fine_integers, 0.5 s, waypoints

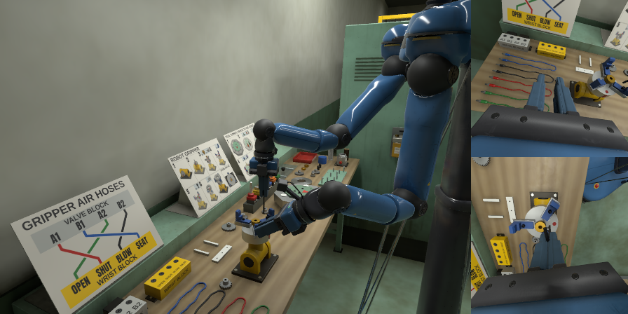R 536 165 1098, 0 0 -100, -100 1 0, 4. L 493 419 1099, 81 -14 -57, -17 -98 0, 20. Base. Camera 347 1181 1542, 26 -92 -29, -96 -27 -3
53550,16496,109776,-22035,22346,-56,446,49302,41877,109917,27053,-2355,14098,1968,0,0,0

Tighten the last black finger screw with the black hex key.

53150,14661,110472,-30117,9054,-15,0,49302,41884,109912,27054,-2355,14099,1968,-2,-9,-1
